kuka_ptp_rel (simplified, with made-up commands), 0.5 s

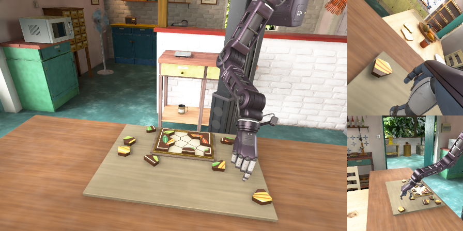R joints -17 23 38 82 12 -49 22, 262 -547 69, -4 -3 -100, 58 -82 -1, 32, tips 12 8 105, 13 70 105, 5 37 62, -8 34 55, -18 33 50. Torso joints 926. Base. Camera 445 -1028 497, -62 62 -48, 69 72 4

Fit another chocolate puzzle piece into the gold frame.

PTP_REL {A1 6.46, A2 9.25, A3 -12.28, A4 -14.91, A5 19.81, A6 10.47, A7 -17.97}
GRIP(32.6)
